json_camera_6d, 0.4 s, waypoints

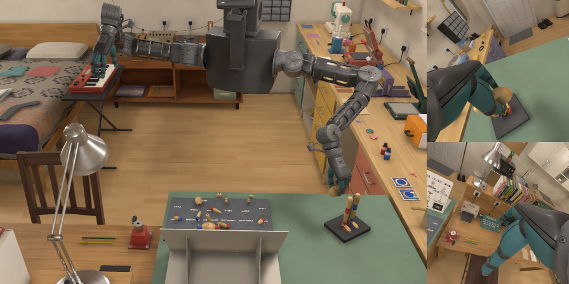R -415 -286 1575, 0 85 52, -28 50 -82, 96, tips 15 -12 123, 21 106 124, 4 106 125, -13 107 122. L 481 189 1563, 2 86 52, -41 -46 78, 18, tips 15 -24 124, 14 -69 126, 7 -45 64, -11 -42 57. Base. Camera 1186, 0 -85 -52
{"right": {"position": [-0.415, -0.286, 1.575], "rotation": [0.959, 0.144, -0.242, -0.282, 0.501, -0.818], "gripper": 0.096, "thumb": [0.015, -0.012, 0.123], "index": [0.021, 0.106, 0.124], "middle": [0.004, 0.106, 0.125], "ring": [-0.013, 0.107, 0.122]}, "left": {"position": [0.481, 0.189, 1.563], "rotation": [-0.910, 0.227, -0.347, -0.414, -0.463, 0.784], "gripper": 0.018, "thumb": [0.015, -0.024, 0.124], "index": [0.014, -0.069, 0.126], "middle": [0.007, -0.045, 0.064], "ring": [-0.011, -0.042, 0.057]}, "base": [0.000, 0.000, 0.000]}

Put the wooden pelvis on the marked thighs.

{"right": {"position": [-0.415, -0.286, 1.575], "rotation": [0.959, 0.144, -0.242, -0.282, 0.501, -0.818], "gripper": 0.096, "thumb": [0.015, -0.012, 0.123], "index": [0.021, 0.106, 0.124], "middle": [0.004, 0.106, 0.125], "ring": [-0.013, 0.107, 0.122]}, "left": {"position": [0.554, 0.178, 1.566], "rotation": [-0.877, 0.260, -0.405, -0.481, -0.445, 0.755], "gripper": 0.002, "thumb": [0.016, -0.033, 0.123], "index": [0.016, -0.061, 0.124], "middle": [0.007, -0.044, 0.064], "ring": [-0.011, -0.042, 0.057]}, "base": [0.000, 0.000, 0.000]}
